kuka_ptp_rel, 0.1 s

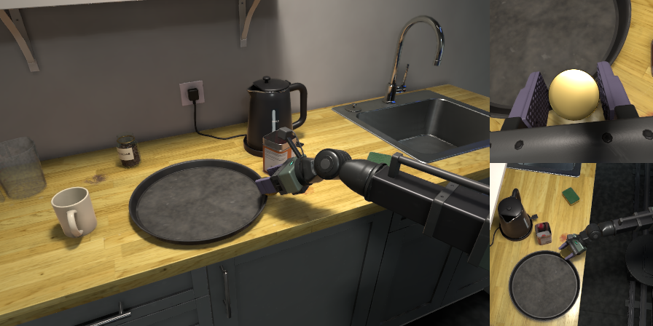R joints -23 57 97 26 -33 150, 685 312 71, 68 54 -49, 62 -78 0, 53. Torso joints 601. Base. Camera 25 611 552, 81 -29 -51, -36 -93 -3

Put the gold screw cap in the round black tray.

PTP_REL {A1 -1.61, A2 7.5, A3 7.3, A4 -0.37, A5 0.08, A6 0.40}
GRIP(47.5)
